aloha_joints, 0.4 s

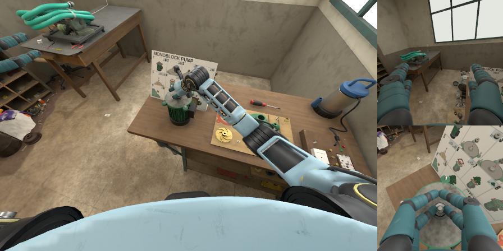R joints 45 9 -44 83 -150 69 -79, 621 18 220, 55 37 -75, 56 -83 0, 0, tips 19 -9 129, 19 5 128, -19 13 131, -19 -13 130. L joints -7 48 47 137 -128 60 -83, 476 426 528, 100 4 -7, 3 -99 -14, 112, tips 19 66 131, 19 -66 131, -19 -66 131, -19 66 131. Torso joints 768. Base. Camera 120 -3 675, 53 -4 -84, -8 -100 0
[-0.130, 0.830, 0.822, 2.391, -2.230, 1.040, -1.446, 1.00, 0.019, 0.066, 0.131, 0.019, -0.066, 0.131, -0.019, -0.066, 0.131, -0.019, 0.066, 0.131, 0.790, 0.156, -0.764, 1.453, -2.624, 1.212, -1.381, 0.00, 0.019, -0.009, 0.129, 0.019, 0.005, 0.128, -0.019, 0.013, 0.131, -0.019, -0.013, 0.130, 0.768, 0.000, 0.000, 0.000]

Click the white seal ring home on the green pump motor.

[-0.125, 0.839, 0.811, 2.384, -2.235, 1.037, -1.440, 1.00, 0.019, 0.066, 0.131, 0.019, -0.066, 0.131, -0.019, -0.066, 0.131, -0.019, 0.066, 0.131, 0.783, 0.151, -0.771, 1.422, -2.625, 1.186, -1.389, 0.02, 0.019, -0.011, 0.130, 0.019, 0.008, 0.129, -0.019, 0.009, 0.130, -0.019, -0.009, 0.129, 0.768, 0.000, 0.000, 0.000]
